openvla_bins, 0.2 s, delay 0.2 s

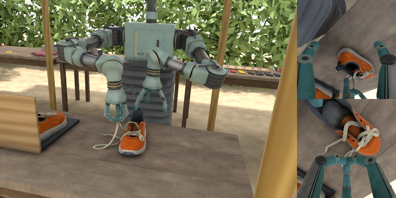R -133 92 1052, 4 93 37, 3 37 -93, 0, tips 0 -6 133, 4 4 134, -7 4 134. L 6 32 1187, -11 96 27, 92 20 -34, 142, tips 0 82 146, 71 -41 146, -71 -41 147. Base. Camera 535, 5 -95 -32

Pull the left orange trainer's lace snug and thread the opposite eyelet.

129 128 128 129 126 129 0 128 128 128 128 128 128 128 128 128 128 128 128 128 128 128 255 128 128 128 128 128 128 128 128 128 128 128 128
